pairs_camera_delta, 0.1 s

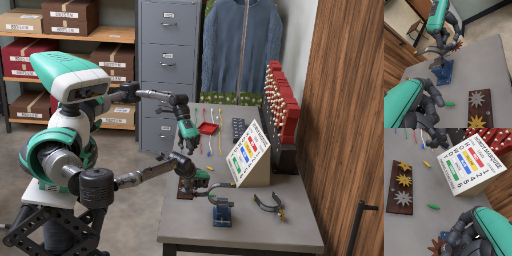R 8 239 1664, 0 88 47, 58 -39 72, 5, tips 19 33 106, 18 60 108, 7 45 63, -10 42 56, -22 42 51. L -27 103 1865, -4 92 40, -46 -37 81, 30, tips 16 -16 107, 16 -78 107, 6 -44 75, -10 -40 66, -22 -39 60. Base. Camera 1033, 5 -90 -42

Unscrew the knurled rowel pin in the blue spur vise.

R: position x=+0 y=+1 z=+0 rotation rx=+0.3 ry=-0.5 rz=-0.3 grip=+4 thumb thumb_x=+0 thumb_y=-3 thumb_z=+0 index index_x=+0 index_y=+2 index_z=+0 middle middle_x=+0 middle_y=+0 middle_z=+0 ring ring_x=+0 ring_y=-1 ring_z=+0 little little_x=+1 little_y=+0 little_z=+0 | L: position x=+0 y=+0 z=+0 grip=+1 thumb thumb_x=+0 thumb_y=+1 thumb_z=+0 index index_x=-1 index_y=+0 index_z=+0 middle middle_x=+0 middle_y=+1 middle_z=-1 ring ring_x=+0 ring_y=+0 ring_z=-1 little little_x=+0 little_y=+0 little_z=+0 | base forward=+0 left=+0 turn_left=+0.0
